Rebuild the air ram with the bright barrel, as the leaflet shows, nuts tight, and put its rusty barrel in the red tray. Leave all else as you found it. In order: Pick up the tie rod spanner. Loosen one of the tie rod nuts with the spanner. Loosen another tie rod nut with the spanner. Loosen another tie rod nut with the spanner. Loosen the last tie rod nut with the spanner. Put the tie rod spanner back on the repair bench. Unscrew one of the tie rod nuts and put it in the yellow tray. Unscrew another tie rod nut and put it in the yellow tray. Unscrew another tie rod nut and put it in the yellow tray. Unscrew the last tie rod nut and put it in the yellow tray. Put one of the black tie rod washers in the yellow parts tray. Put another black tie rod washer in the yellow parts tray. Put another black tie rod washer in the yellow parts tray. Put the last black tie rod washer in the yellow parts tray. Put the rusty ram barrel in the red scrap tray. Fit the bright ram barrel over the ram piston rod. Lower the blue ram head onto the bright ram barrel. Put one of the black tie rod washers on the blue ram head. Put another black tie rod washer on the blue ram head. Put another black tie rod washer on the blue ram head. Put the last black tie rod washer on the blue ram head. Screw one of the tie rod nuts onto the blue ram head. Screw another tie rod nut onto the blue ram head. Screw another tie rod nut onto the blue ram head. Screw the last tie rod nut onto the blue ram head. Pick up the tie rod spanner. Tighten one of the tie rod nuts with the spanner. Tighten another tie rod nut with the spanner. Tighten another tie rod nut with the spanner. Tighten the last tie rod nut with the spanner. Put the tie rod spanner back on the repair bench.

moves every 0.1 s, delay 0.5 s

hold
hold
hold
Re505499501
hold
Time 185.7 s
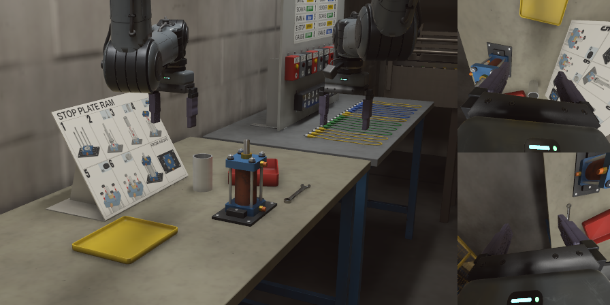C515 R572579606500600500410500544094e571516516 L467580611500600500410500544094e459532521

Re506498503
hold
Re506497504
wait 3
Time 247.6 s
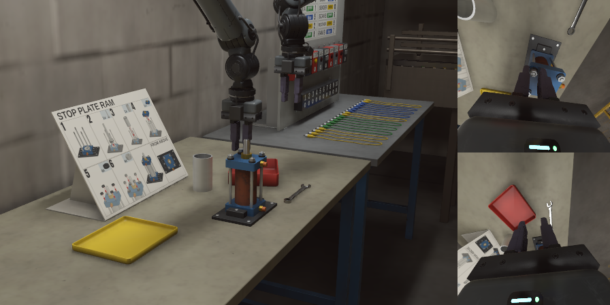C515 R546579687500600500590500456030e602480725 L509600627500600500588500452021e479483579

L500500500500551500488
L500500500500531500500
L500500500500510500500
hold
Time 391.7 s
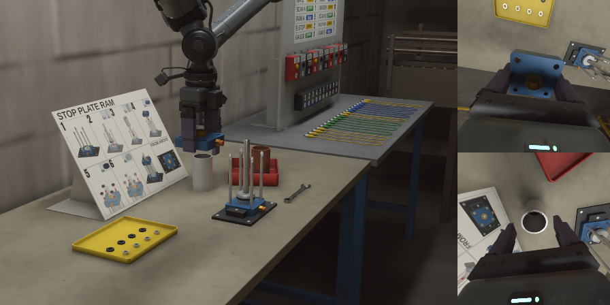C515 R482613663500600500590500456077e533494683 L487581563500600500544500590082e466469506

hold
hold
hold
hold
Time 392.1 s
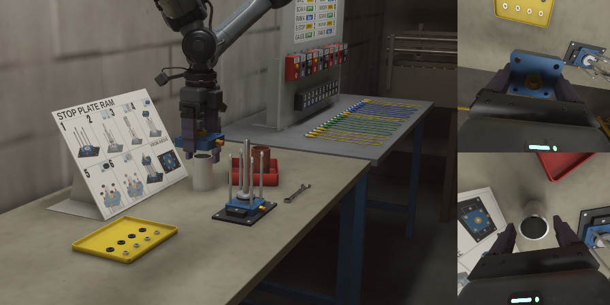C515 R482618663500600500590500456077e533497680 L487581563500600500544500590082e466469506

hold
hold
hold
R500486500
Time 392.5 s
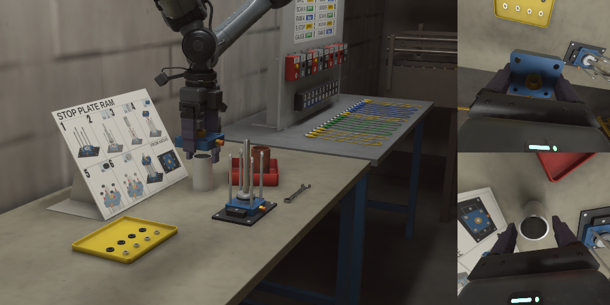C515 R482618663500600500590500456065e533497680 L487581563500600500544500590082e466469506

R500471500
R498457502e499471525
R499450501e499467525
R499452499
R501459497
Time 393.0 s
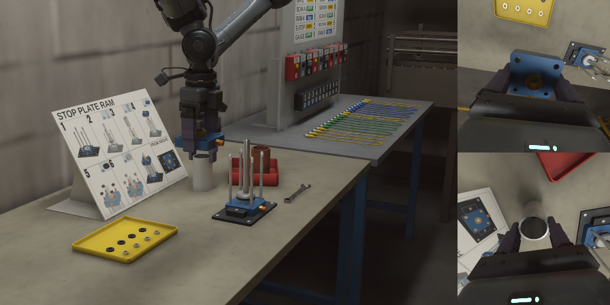C515 R482617663500600500590500456056e534497680 L487581563500600500544500590082e466469506

R507468489
R514474478
R521474467
R525471460e498488502
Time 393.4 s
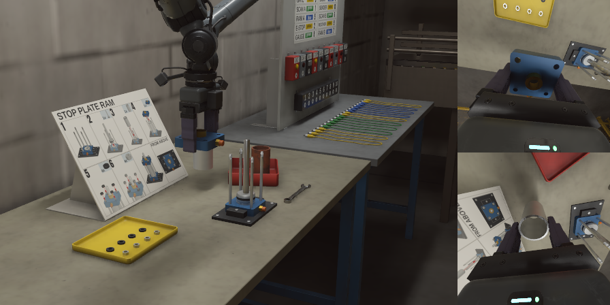C515 R482598663500600500590500456056e534486690 L487581563500600500544500590082e466469506

R528469457e495489498
R529468456e492492493
R529469455e487487488
R528472455e481478481
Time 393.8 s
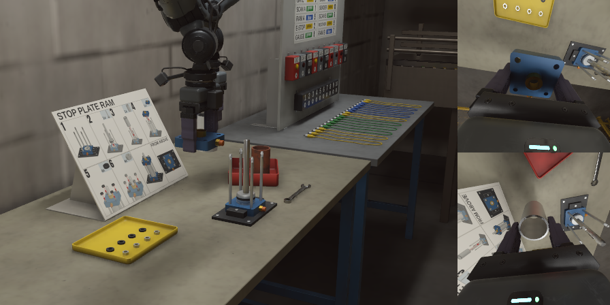C515 R487585656500600500590500456056e535478696 L487581563500600500544500590082e466469506

R527481458e478475475
R525489462e481485474
R518496473e488497480
R510503485
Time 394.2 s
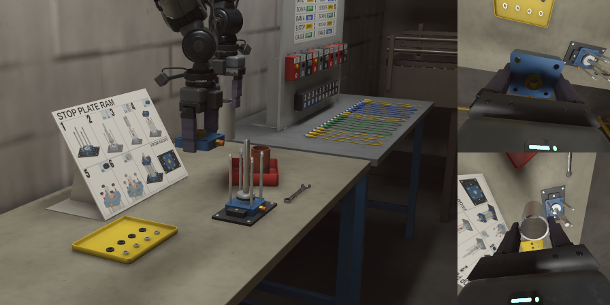C515 R500571637499600500590501456056e534474696 L487581563500600500544500590082e466469506

R504518494
R500532498
R499543500
R499548501e507536494
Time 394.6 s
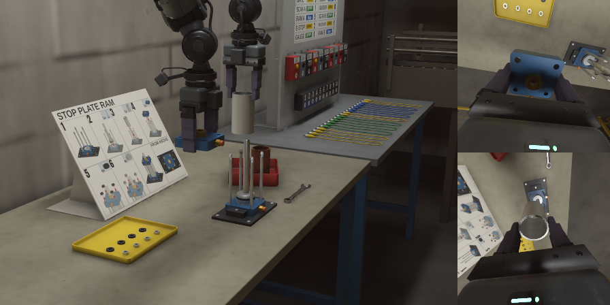C515 R511564620500600500590500456056e525465686 L487581563500600500544500590082e466469506

R500546500e507534492
R501540500e506526493
R499532500e504519492
R499524501e503514493
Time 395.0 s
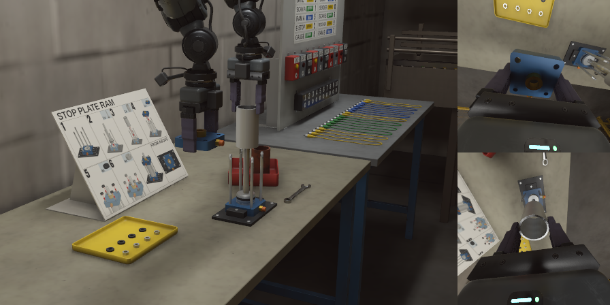C515 R513575617500600500590500456056e524471682 L487581563500600500544500590082e466469506

R499512500e501507496
R501503501e500502499
hold
hold
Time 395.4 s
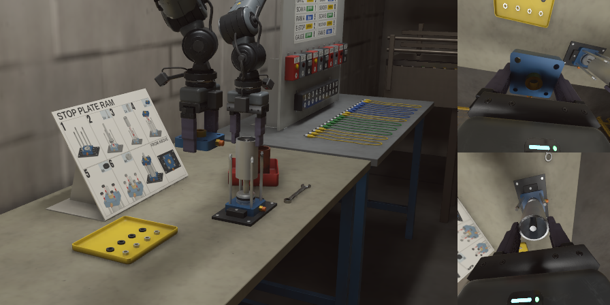C515 R513595617500600500590500456056e527485679 L487581563500600500544500590082e466469506

hold
hold
R499507500
R499516499
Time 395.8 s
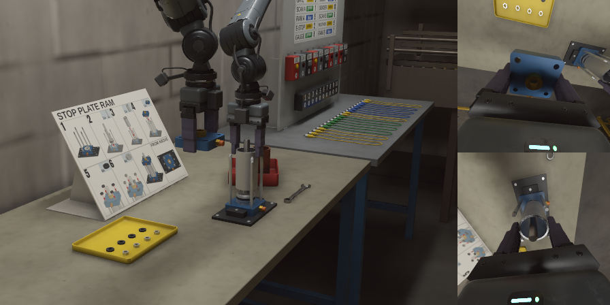C515 R513600617500600500590500456056e528489677 L487581563500600500544500590082e466469506

R499519499
R499518500
R500514500
R500509500
R499505500
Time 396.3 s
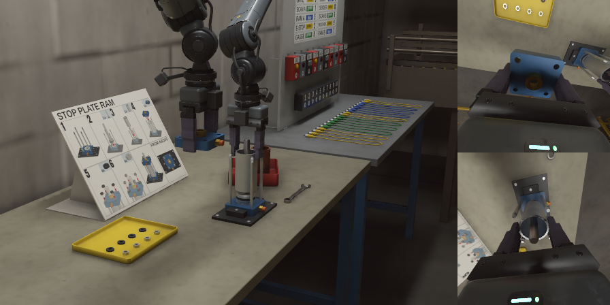C515 R513603618500600500590500456056e528490677 L487581563500600500544500590082e466469506

hold
hold
R500503501500495500500
R500502502500492500500
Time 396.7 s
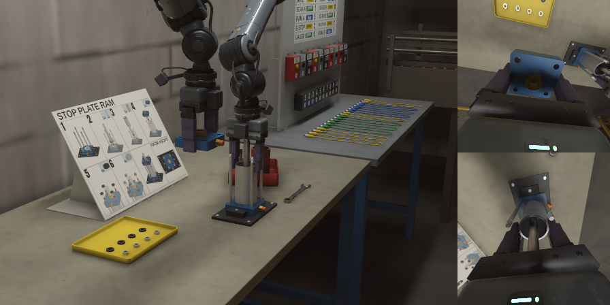C515 R513610617500600500590500456056e529495674 L487581563500600500544500590082e466469506

R499500501499504500500e500499501
R499498500500515500500
R499498499500502500500
R499498499500487500500
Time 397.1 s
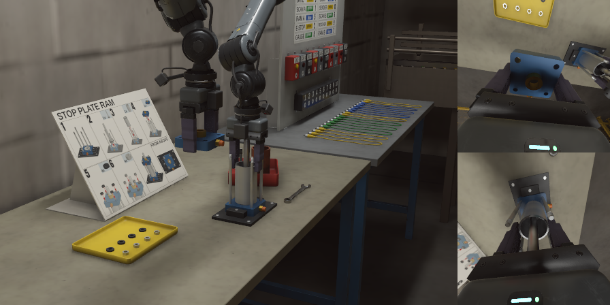C515 R513610617500600501590500457056e529495674 L487581563500600500544500590082e466469506

R499498499500498500500
R500499499500513500500
R501499500500502500500
R501499500500486500500e495493498
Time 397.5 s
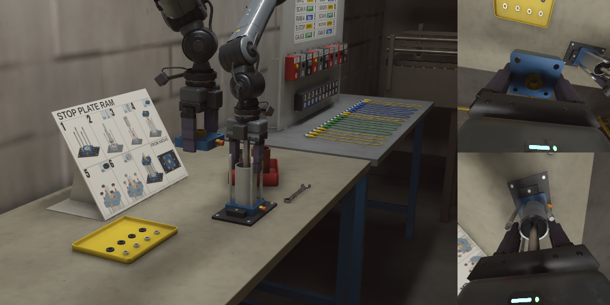C515 R513611617500600500588500452056e529495674 L487581563500600500544500590082e466469506

R500498500500492500500
R499499500500505500500
R499500500500507500500
R500502501
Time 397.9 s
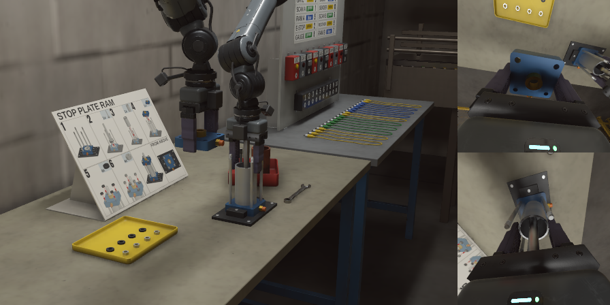C515 R513610617500600500588500452056e530496674 L487581563500600500544500590082e466469506

hold
hold
hold
R500502500500500500520
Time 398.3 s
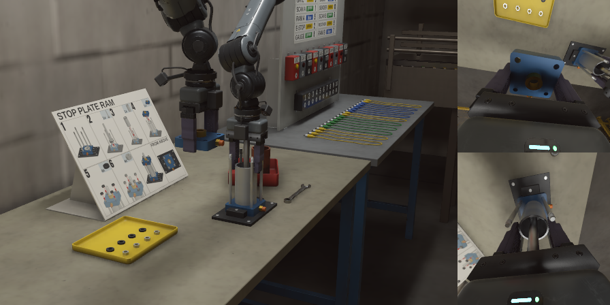C515 R513611617500600500590500457056e529495673 L487581563500600500544500590082e466469506

hold
hold
hold
hold
hold
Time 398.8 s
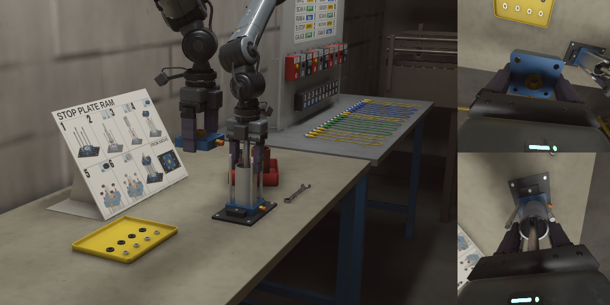C515 R513611617500600500590500456056e529495674 L487581563500600500544500590082e466469506

hold
hold
R500492500
R500478500
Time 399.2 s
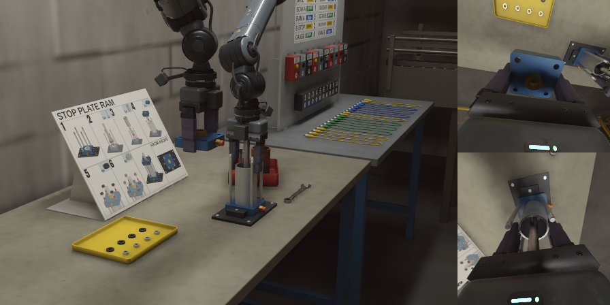C515 R513611617500600500590500456064e529495674 L487581563500600500544500590082e466469506

R499464501e494478510
R499452501e492471512
R501452503e495472515
R505464510e500478517
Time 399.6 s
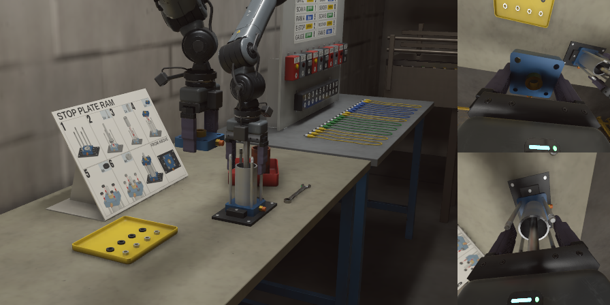C515 R513611617500600500590500456076e529496674 L487581563500600500544500590082e466469506

R511477523e508482526 L503499506
R518488538e518486536 L508499517
R524493549e527487544 L515499530
R526495554e534486547 L520499541
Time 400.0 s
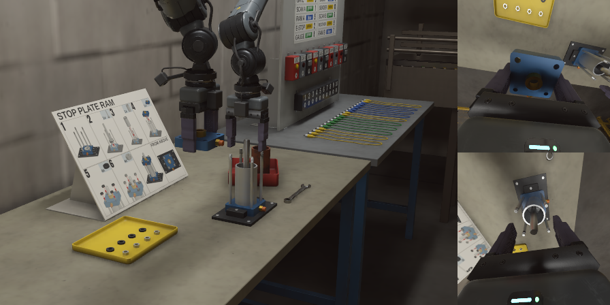C515 R513593617499600500590500456076e527487678 L487581563500600500544500590082e466469506

R527495556e541485547 L523499547e494510558
R527494556e546484544 L524500549e499510560
R528495555e554486542 L525500549e504511558
R527495556e564493538 L525499549e508511555
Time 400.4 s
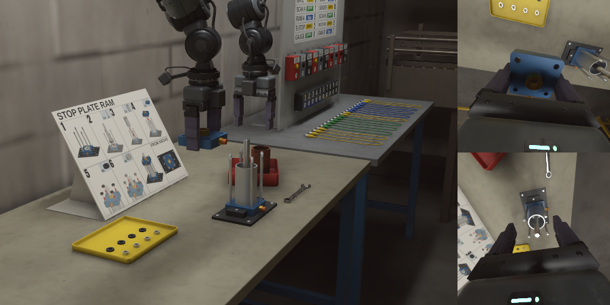C515 R519584630500600500590500456076e531478690 L489581568500600500544500590082e465470509

R527495556 L524499549e512509554
R527495554e570493525 L523499548
R523495547e563496516 L520500541
R518497536e545494509 L516502530
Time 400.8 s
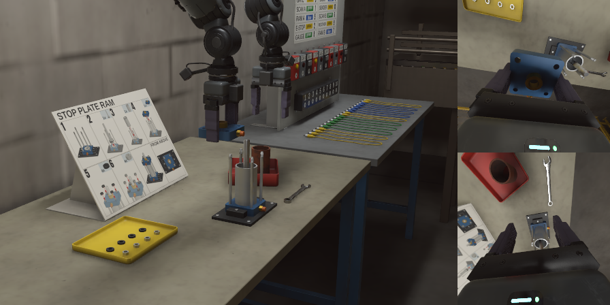C515 R530582655500600500590500456076e548472711 L499582589500600500544500590082e462475533

R510498521 L508507517
R503500508 L502513507
R500500502 L500513502
L500506500
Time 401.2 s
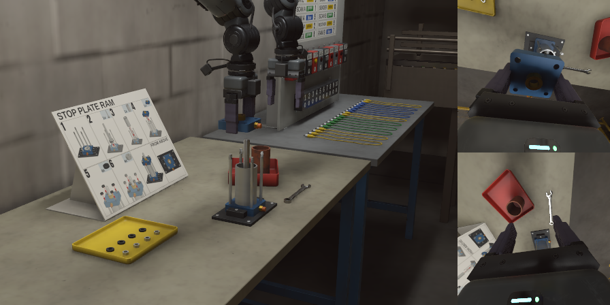C515 R542579679500600500590500456076e578468726 L510582611500600500544500590082e467479557

hold
hold
hold
L500508500
